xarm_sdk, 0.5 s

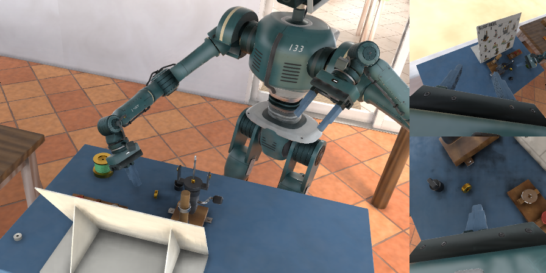R 555 -197 41, -5 55 -84, 100 7 -1, 0. L 398 267 435, 69 -18 -70, -25 -97 -1, 68. Base. Camera 1300 605 970, -67 -49 -56, -63 77 9
right.set_servo_cartesian([554.9, -196.7, 41.1, -179.5, -33.4, 93.9])
right.set_gripper_position(0)
left.set_servo_cartesian([398.4, 267.1, 435.2, -179.5, -45.7, -14.9])
left.set_gripper_position(528)
base.move(0.0, 0.0, 0.0)

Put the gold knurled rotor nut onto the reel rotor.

right.set_servo_cartesian([539.7, -155.8, 27.0, -179.8, -33.3, 109.5])
right.set_gripper_position(3)
left.set_servo_cartesian([398.5, 267.0, 435.2, -179.6, -45.7, -14.9])
base.move(0.1, -0.1, 0.0)
